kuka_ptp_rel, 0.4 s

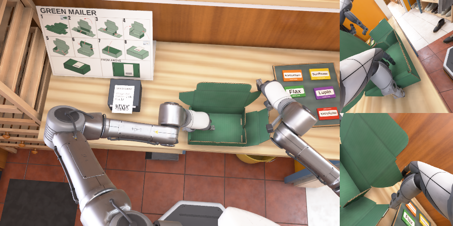R joints 20 38 -40 121 13 -63 33, 604 -158 127, 26 3 -96, 87 43 25, 25, tips 15 23 122, 17 80 123, 7 47 80, -11 44 72. L joints 56 50 -94 116 42 -30 13, 493 66 17, 7 2 -100, -15 99 1, 59, tips 10 -1 134, 16 -104 134, 7 -47 79, -11 -43 70. Torso joints 816. Base. Camera 128 144 1246, 33 3 -94, 7 -100 -1

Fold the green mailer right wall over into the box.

R: PTP_REL {A1 -1.55, A2 18.60, A3 -0.16, A4 4.60, A5 28.55, A6 23.29, A7 -18.43}
R: GRIP(27.9)
R: SET_index({index_x 0.5, index_y -1.7, index_z 0.3})
L: PTP_REL {A1 0.01, A2 0.03, A3 -0.03, A4 -0.07, A5 0.09, A6 0.12, A7 -0.09}
L: GRIP(55.3)
